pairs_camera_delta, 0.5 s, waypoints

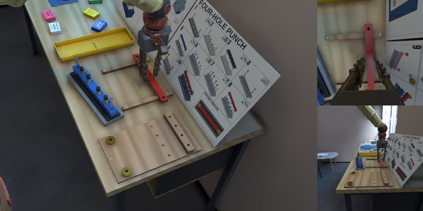R -32 -119 1206, -9 65 75, 90 -28 35, 35. Camera 869, 9 -65 -76

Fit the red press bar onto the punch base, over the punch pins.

position x=+0 y=+3 z=+3 rotation rx=+0.2 ry=+0.0 rz=+0.0 grip=-22
